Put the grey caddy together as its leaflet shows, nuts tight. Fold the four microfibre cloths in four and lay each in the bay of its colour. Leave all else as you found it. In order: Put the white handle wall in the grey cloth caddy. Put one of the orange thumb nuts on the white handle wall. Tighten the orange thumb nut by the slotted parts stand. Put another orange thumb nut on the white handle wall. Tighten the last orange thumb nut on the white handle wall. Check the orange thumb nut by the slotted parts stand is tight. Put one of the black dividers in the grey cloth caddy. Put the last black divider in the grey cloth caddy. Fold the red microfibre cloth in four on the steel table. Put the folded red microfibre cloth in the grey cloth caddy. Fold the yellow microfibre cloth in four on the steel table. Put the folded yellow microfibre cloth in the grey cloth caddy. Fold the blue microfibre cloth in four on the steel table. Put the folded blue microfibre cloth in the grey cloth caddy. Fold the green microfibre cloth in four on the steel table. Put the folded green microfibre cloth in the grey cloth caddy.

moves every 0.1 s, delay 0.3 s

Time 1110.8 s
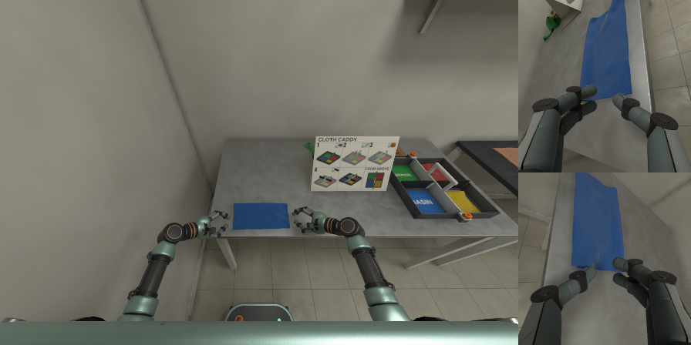C549 R542681338435559549500436577020t500481645i512518647m488518646e578631232 L462681334564559549500564423020t500519646i512482646m488482646e425631227 E500549

R480502506492501498500i500502500m500502500 L515502523492501499500
R479502505492501498500 L516502524492501499500
R479502505492501498500 L516502524492501499500
R479503505491501498500 L517502524492501499500
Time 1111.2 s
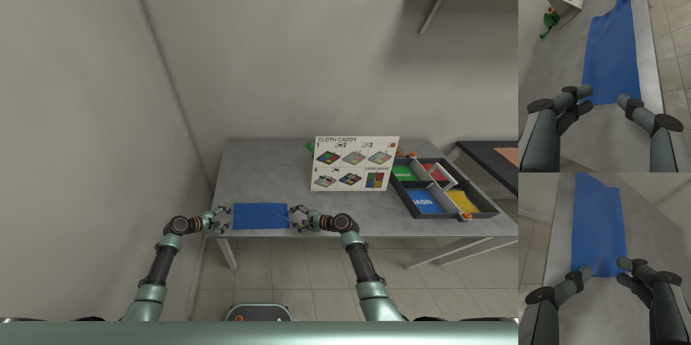C549 R536682340436563544499443582032t500475645i512524647m488524646e572632236 L466682341565561545501558419031t500525646i512476646m488477646e430632236 E500549

R479502505491501499500 L517501525492501499500
R479502506492501499500 L517502525492501499500
R479502506492500498500 L516502525492500499500
R478502505491500498500 L516502524492500498500
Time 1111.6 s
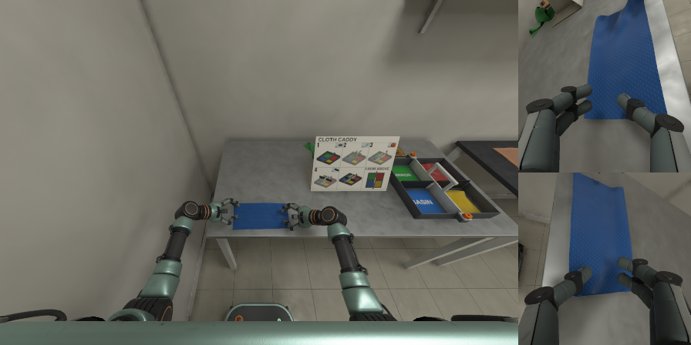C549 R528684342439570537499453588032t500475645i512524647m488524646e563633242 L473684351567565536501548412032t500525646i512476646m488476646e436631251 E500549

R479503505492501498500 L516503523492501499500
R487511503495501499500 L512509517494501499500
R494517501 L508514511496500500500
R499518499499500500500 L503518504
